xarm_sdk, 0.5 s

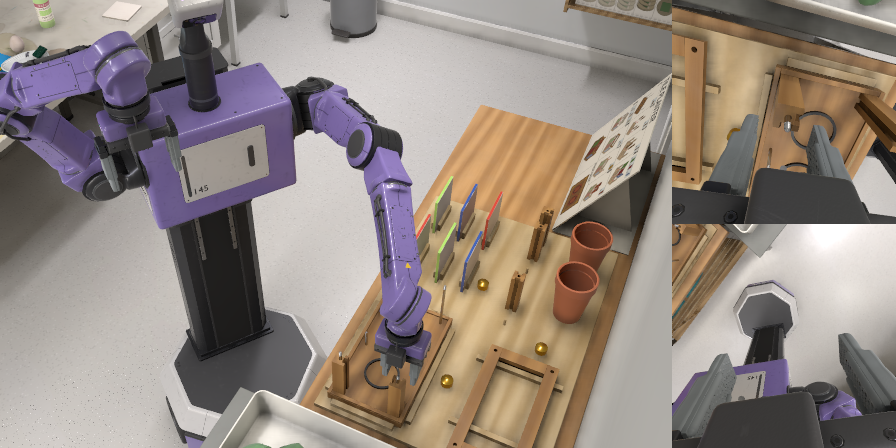R 374 -201 600, 0 0 -100, 0 -100 0, 94. L 661 138 169, 1 0 -100, -77 -64 -1, 46. Base. Camera 1375 -339 1454, -63 30 -72, 45 89 -1
right.set_servo_cartesian([374.1, -200.8, 600.3, -179.9, 0.0, 0.1])
right.set_gripper_position(850)
left.set_servo_cartesian([661.1, 137.8, 168.8, -179.6, -0.2, -50.5])
left.set_gripper_position(413)
base.move(0.0, 0.0, 0.0)

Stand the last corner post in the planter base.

right.set_servo_cartesian([374.1, -200.0, 600.5, -179.9, -0.1, 0.1])
left.set_servo_cartesian([598.0, 268.6, 184.7, -180.3, -0.1, -8.8])
